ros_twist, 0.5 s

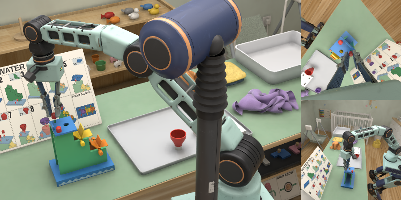R 476 431 240, -1 0 -100, 39 92 0, 15. Base. Camera -823 464 1070, 81 -22 -54, -29 -96 -3

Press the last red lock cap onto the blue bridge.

twist: {linear: {x: 0.001, y: 0.001, z: -0.017}, angular: {x: 0.00, y: 0.02, z: 0.00}}
gripper: {position: 0.000}
cmd_vel: {linear: {x: 0.000, y: 0.000}, angular: {z: 0.000}}
